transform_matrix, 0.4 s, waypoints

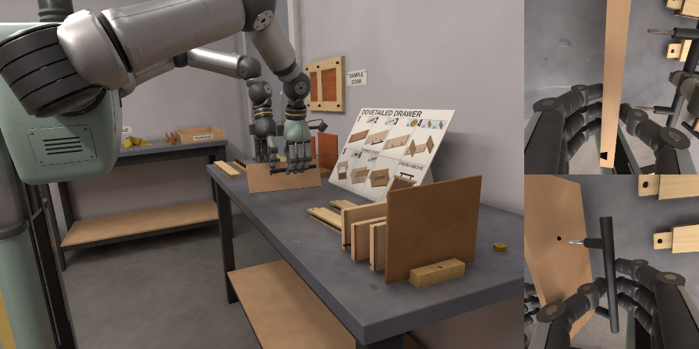R 582 105 927, -2 17 -98, 2 -98 -17, 6, tips 0 -13 144, 23 11 146, 0 11 146, -23 11 146. L 543 198 924, -1 -28 -96, 1 -96 28, 12, tips 0 15 143, 23 -15 146, 0 -15 146, -23 -15 146. Base. Camera 200 -820 1141, 28 93 -22, 95 -31 -7
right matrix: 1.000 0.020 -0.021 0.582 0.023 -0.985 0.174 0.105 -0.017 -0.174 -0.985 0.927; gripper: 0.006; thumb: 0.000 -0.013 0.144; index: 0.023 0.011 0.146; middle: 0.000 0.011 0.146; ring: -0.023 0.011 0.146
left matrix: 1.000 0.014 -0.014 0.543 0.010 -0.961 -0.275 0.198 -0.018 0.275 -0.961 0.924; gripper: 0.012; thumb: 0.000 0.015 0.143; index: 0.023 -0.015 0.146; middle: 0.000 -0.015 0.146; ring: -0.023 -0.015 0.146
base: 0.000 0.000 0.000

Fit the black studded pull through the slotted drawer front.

right matrix: 0.999 0.009 -0.052 0.585 0.018 -0.984 0.176 0.122 -0.049 -0.177 -0.983 0.921; gripper: 0.000; thumb: 0.000 0.005 0.135; index: 0.023 0.000 0.141; middle: 0.000 0.000 0.142; ring: -0.023 -0.001 0.141
left matrix: 1.000 0.013 -0.011 0.543 0.010 -0.961 -0.276 0.198 -0.015 0.276 -0.961 0.925; gripper: 0.000; thumb: 0.000 -0.006 0.133; index: 0.023 -0.003 0.141; middle: 0.000 -0.003 0.141; ring: -0.023 -0.003 0.141
